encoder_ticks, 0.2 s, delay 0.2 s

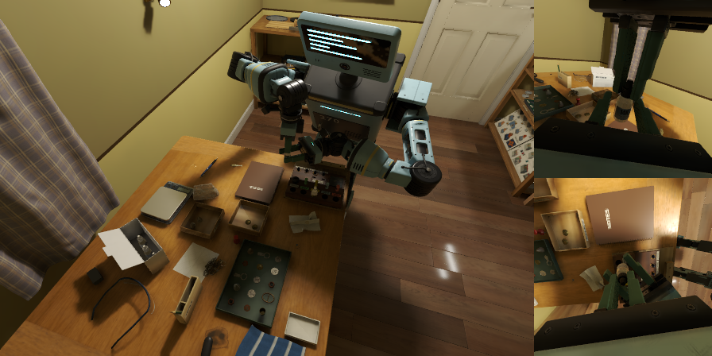R joints 157 23 -99 89 118 -94 138, 514 -88 226, 0 0 -100, -96 -30 0, 16. L joints 114 24 -87 124 -7 -56 84, 523 -96 192, 71 -70 0, -70 -71 -2, 40. Torso joints 260. Base. Camera 1201 190 843, -61 -32 -72, -46 89 0
3834,2308,926,3066,3393,973,3621,16,3350,2316,1053,3463,1967,1413,3003,40,260,0,0,2048

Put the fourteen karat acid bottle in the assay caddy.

3834,2309,926,3066,3393,974,3621,0,3366,2394,1051,3587,2024,1342,2991,40,261,0,0,2048
